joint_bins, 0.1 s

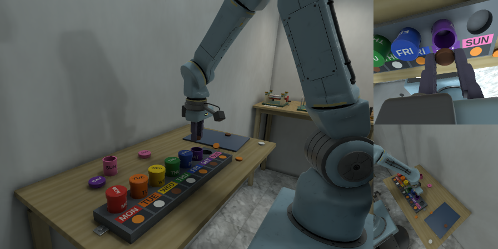R joints -30 18 -34 126 3 46 -27, 436 5 104, 0 -1 -100, 0 -100 1, 24. Torso joints 482. Base. Camera 73 586 343, 54 -79 -28, -82 -57 3

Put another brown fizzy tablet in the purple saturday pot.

132 133 131 130 135 120 125 79 128 128 128 128
